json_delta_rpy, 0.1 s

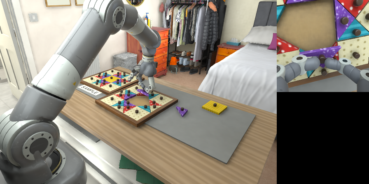R 712 160 71, 4 15 -99, 26 95 16, 8, tips 0 -18 158, 30 114 165, 0 13 160, -30 115 165. Base. Camera -46 -461 533, 67 59 -44, 66 -75 -1

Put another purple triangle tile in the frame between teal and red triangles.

{"arm": {"position": {"x": 0.0, "y": 0.1, "z": -6.5}, "rotation": {"roll": 0.0, "pitch": 0.0, "yaw": 0.5}, "grip": 0.00}}
